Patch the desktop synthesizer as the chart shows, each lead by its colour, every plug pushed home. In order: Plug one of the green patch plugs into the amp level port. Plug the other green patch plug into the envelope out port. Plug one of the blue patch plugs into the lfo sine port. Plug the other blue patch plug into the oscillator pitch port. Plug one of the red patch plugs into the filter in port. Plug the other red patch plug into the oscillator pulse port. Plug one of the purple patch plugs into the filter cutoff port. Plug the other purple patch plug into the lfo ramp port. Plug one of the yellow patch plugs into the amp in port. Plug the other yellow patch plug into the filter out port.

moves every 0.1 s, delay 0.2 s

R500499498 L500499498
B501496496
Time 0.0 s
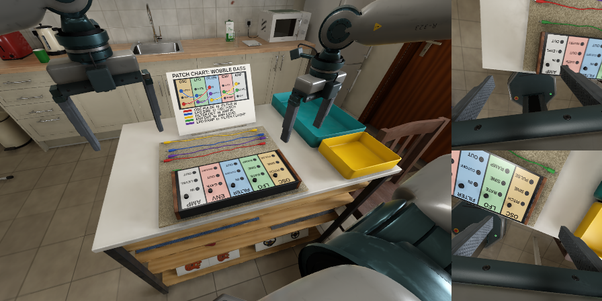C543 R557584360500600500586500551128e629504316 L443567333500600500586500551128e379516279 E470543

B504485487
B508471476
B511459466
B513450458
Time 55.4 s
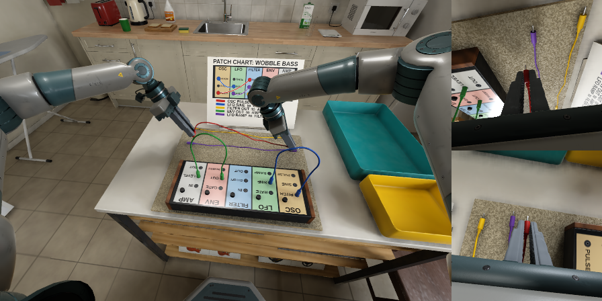C547 R564620370550586496491501400010e599530327 L470614380555583493513500599011e373554323 E506547

R498455484502500523500 L550466495499503490500e522499517
R498463480502500523500 L554471493500505495500
R498471479502500523500e547499468 L554477492500506498500
R497482479501499523500e544506470 L550485489500506499500
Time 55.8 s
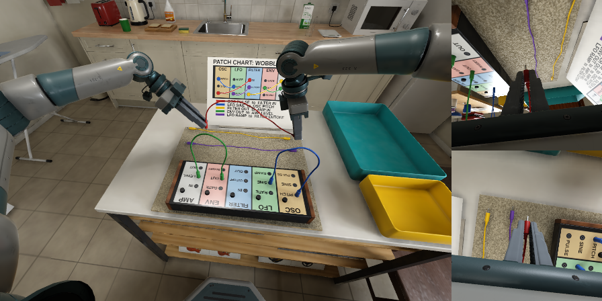C547 R563604366525597499490501400010e617523316 L485602380569572490515500599011e379553328 E506547

R496492480500497523500 L545493484500506499500
R496498480499494522500 L536498476500506500500
R496498480499493522500 L528499468500506500500
R496499479498492522500 L519499460500506500500
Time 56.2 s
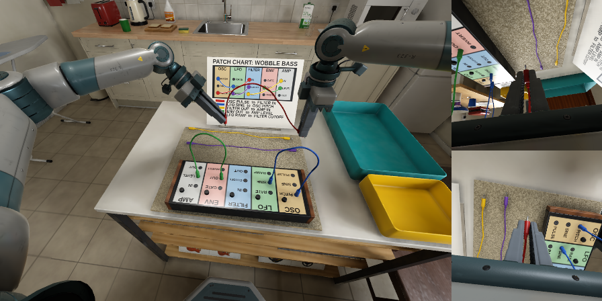C547 R561598359497600500492500400010e632527305 L502598376569571484522500597011e389552334 E506547

R496499479498491521500 L514499453500506499500
R495500479498491521500 L509499448500506499500
R495501480498491521500 L507500446500507500500
R495504480498491522500 L506504446499507500500
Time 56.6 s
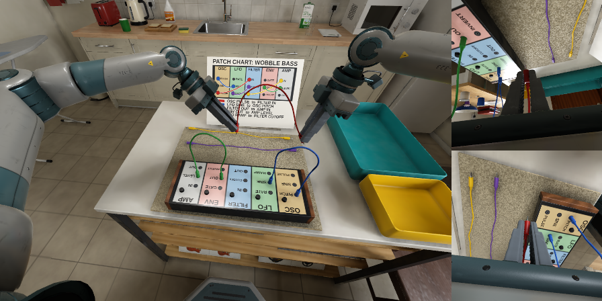C547 R560598353472596497503497400010e643536296 L509598362568571480529500596011e388551334 E506547

R496507480498491522500 L507507446499507500500e498501499
R496510481499491522500 L507511446499507500500e500501500
R496513481499492521500e514527480 L507513448500506500500
R496515482499493518500e510525485 L505514453500506500500
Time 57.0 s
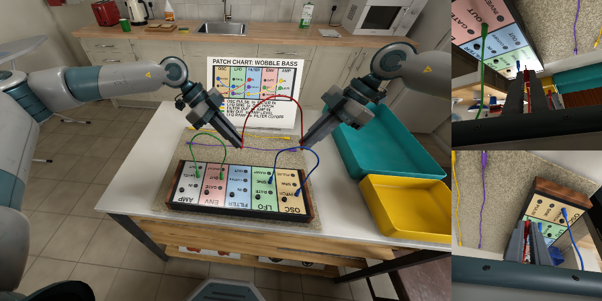C547 R558601345446584489516498401010e650547287 L512600341566571474538500593011e387551333 E506547

R496516485499494515500 L504515460
R497517489499496509500 L503517470500503500500
R498519492 L502519480
R498520496 L500521488
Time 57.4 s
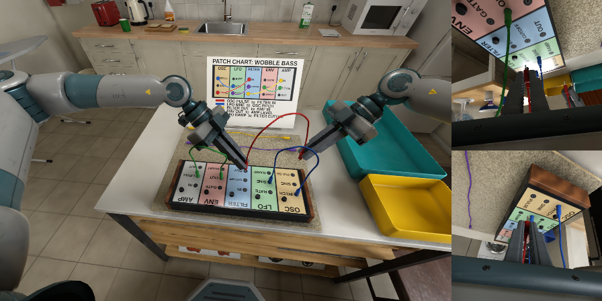C547 R558605340433573484523500403010e653554282 L514605328564571470542500591011e387552334 E506547

R498521497500500500500 L499521494
R499519498 L499520498
R500518499 L499518499
R500514500 L499514499500500500500
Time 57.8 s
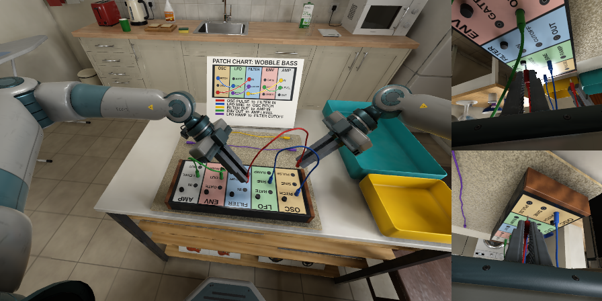C547 R557613339432571483525500403010e653558282 L514612324564571470543500590011e387556334 E506547

R499510499 L499509499
L499505499
hold
hold
